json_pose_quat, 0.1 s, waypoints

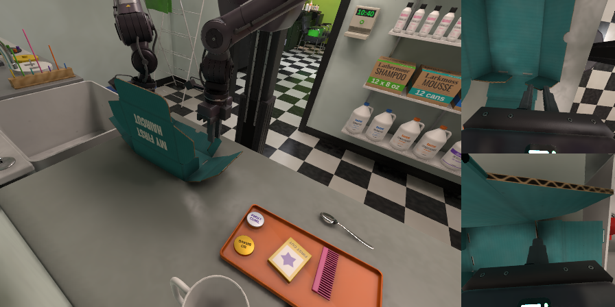R 536 -112 78, 22 1 -98, 1 -100 0, 0. L 444 105 93, 0 0 -100, -100 1 0, 20. Base. Camera 914 422 475, -69 -37 -62, -53 84 9
{"right": {"position": [0.536, -0.112, 0.078], "rotation": [0.002, -0.994, -0.005, -0.108], "gripper": 0.000}, "left": {"position": [0.444, 0.105, 0.093], "rotation": [0.002, 0.705, -0.709, 0.001], "gripper": 0.020}, "base": [0.000, 0.000, 0.000]}

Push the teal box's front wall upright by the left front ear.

{"right": {"position": [0.537, -0.113, 0.070], "rotation": [0.000, -0.995, -0.004, -0.104], "gripper": 0.001}, "left": {"position": [0.456, 0.105, 0.086], "gripper": 0.019}}
